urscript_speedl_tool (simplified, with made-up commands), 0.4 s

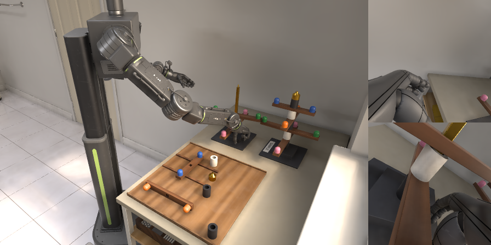R 277 717 1094, 1 100 7, 84 -5 54, 39, tips 12 14 104, 19 66 105, 5 65 105, -9 34 55, -18 33 50. L 22 543 1415, 64 51 -57, -58 -16 -80, 81, tips 13 10 103, 18 -89 104, 3 -90 105, -11 -90 102, -24 -88 86. Base. Camera 742, 0 49 87, 100 1 0

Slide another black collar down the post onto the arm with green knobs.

right: speedl(in_tool([0.018, -0.007, 0.000, 0.00, 0.00, 0.00]), a=5)
right: rq_move(133)
right: set_thumb([0.000, 0.000, 0.000])
right: set_index([0.002, -0.003, 0.000])
right: set_middle([0.000, 0.000, 0.000])
right: set_ring([0.000, 0.000, 0.000])
right: set_little([0.000, 0.000, 0.000])
left: speedl(in_tool([0.000, 0.000, 0.001, 0.00, 0.00, 0.00]), a=5)
left: rq_move(0)
left: set_thumb([0.000, 0.000, 0.000])
left: set_index([0.000, 0.000, 0.000])
left: set_middle([0.000, 0.000, 0.000])
left: set_ring([0.000, 0.000, 0.000])
left: set_little([0.000, 0.000, 0.000])
set_base([0.000, 0.000, 0.000])
